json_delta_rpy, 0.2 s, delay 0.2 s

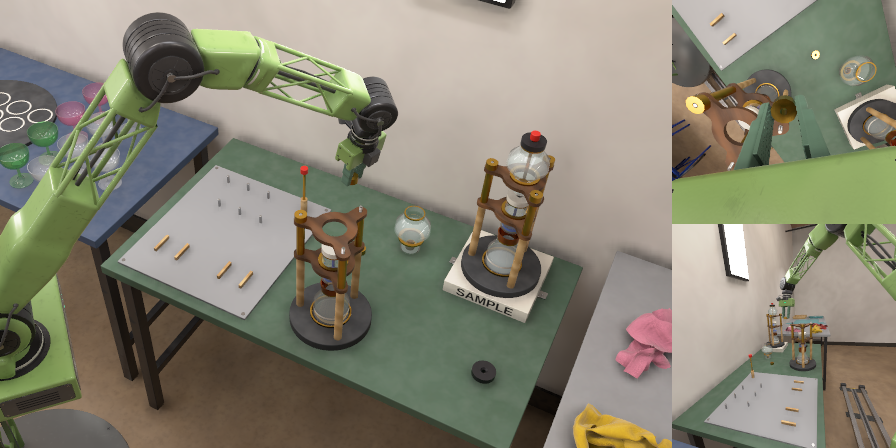R 878 37 364, -8 18 -98, 91 41 0, 29. Base. Camera 293 -1223 1556, 29 66 -69, 93 -37 4

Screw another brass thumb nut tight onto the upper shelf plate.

{"arm": {"position": {"x": -0.9, "y": -14.5, "z": 0.2}, "rotation": {"roll": -0.2, "pitch": 0.6, "yaw": 3.3}, "grip": 0.20}}
